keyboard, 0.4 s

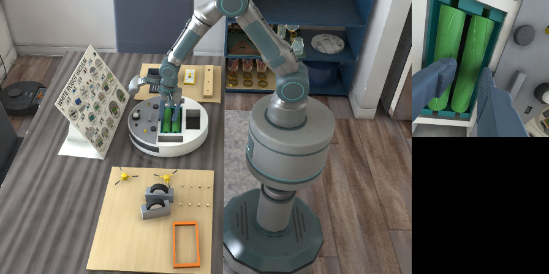R -155 1268 1516, -14 99 -1, -99 -14 -1, 35. Base. Camera 2103, 1 67 74, 100 -2 0

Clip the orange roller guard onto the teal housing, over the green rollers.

> d2 r20 s7
